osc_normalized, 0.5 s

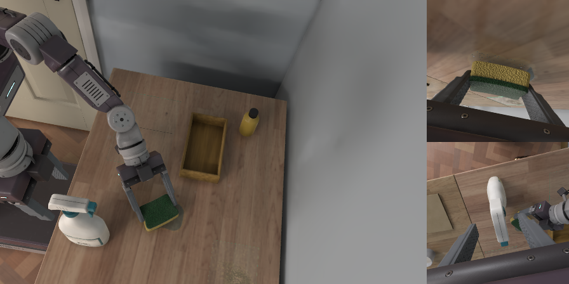R 460 -257 301, 17 0 -98, -2 100 0, 70. L 633 -165 35, 46 -58 -67, 79 62 0, 84. Camera 704 -459 960, 5 49 -87, 98 14 13

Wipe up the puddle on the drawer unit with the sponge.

[0.002, 0.000, -0.001, 0.000, 0.000, 0.000, -0.27, 0.174, -0.058, -0.094, 0.003, 0.004, 0.088, -0.51]
